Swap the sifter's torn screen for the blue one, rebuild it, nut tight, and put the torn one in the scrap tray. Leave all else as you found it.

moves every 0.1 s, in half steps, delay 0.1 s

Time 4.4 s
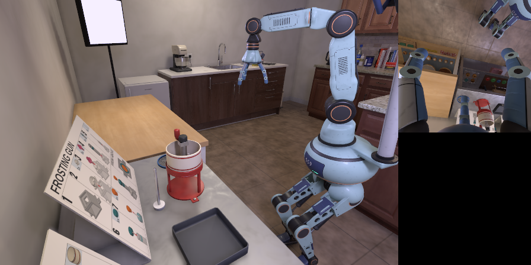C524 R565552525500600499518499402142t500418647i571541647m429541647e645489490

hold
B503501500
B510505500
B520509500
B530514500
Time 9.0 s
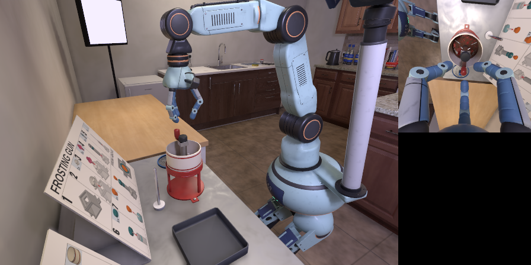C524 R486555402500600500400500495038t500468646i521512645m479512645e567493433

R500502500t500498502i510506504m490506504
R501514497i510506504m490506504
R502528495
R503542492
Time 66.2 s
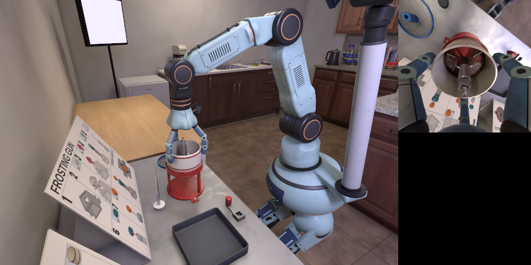C524 R486585401500600500546500411115t500434647i556533647m444532647e563495431

Rt500510501i485491501m514492501
Rt500514501i479488500m520488500
R500498500t500514501i481489500
R500486500
R500470500
R500456500
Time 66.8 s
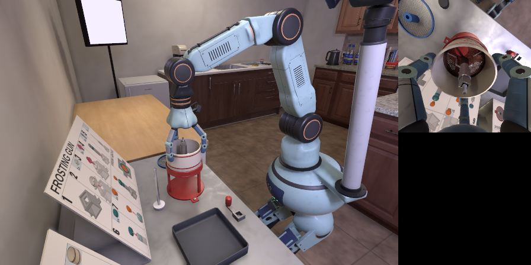C524 R486583401500600500545500411112t500435647i555531647m445531647e563494431

R500444500
R500440500
R501440502
R499428513
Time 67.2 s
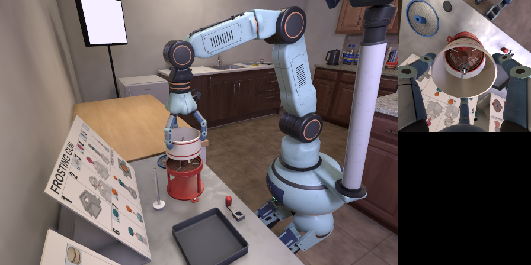C524 R486571401500600500546500411112t500435647i555531647m445531647e566493432

R498420529
R498436561
R496460588
R494480605
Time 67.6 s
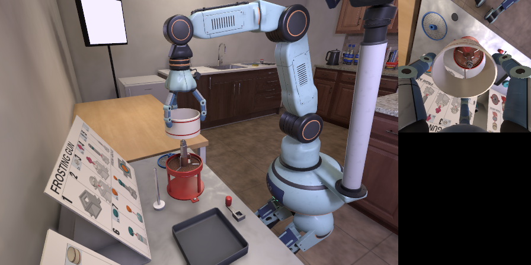C524 R486557410500600500546500411112t500435647i555532647m445531647e569492434

R494494610
R496500609
R496500609
R494500610
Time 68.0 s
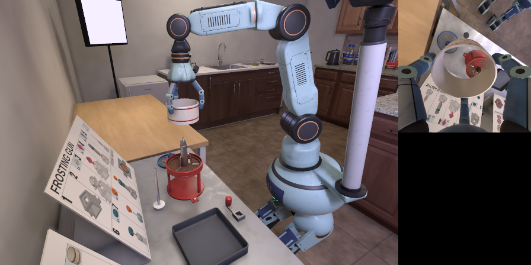C524 R485556430500600499546499411112t500435647i555532647m445531647e571491438

R493500608
R493500608
R496502609
R496504609
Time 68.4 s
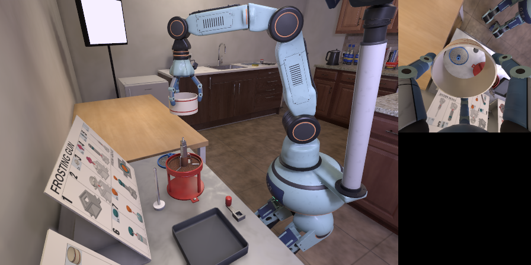C524 R483556457500600499546499411112t500435647i555532647m445531647e569491441

R493508608
R493516608502500499500i483488500m518489500
R494526605
R496542598
